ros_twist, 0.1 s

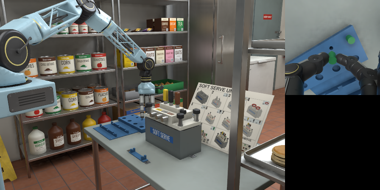R 825 88 86, -4 -5 -100, -71 -70 6, 10, tips 0 -18 175, 30 104 173, 0 16 177, -30 103 172. Base. Camera -203 -892 527, 69 68 -23, 70 -72 -3

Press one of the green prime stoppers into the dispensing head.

twist: {linear: {x: 0.037, y: -0.052, z: 0.278}, angular: {x: 0.01, y: -0.02, z: 0.30}}
gripper: {position: 0.000}
thumb: {thumb_x: 0.000, thumb_y: 0.000, thumb_z: 0.000}
index: {index_x: 0.000, index_y: 0.000, index_z: 0.000}
middle: {middle_x: 0.000, middle_y: 0.000, middle_z: 0.000}
ring: {ring_x: 0.000, ring_y: -0.015, ring_z: -0.004}
cmd_vel: {linear: {x: 0.000, y: 0.000}, angular: {z: 0.00}}
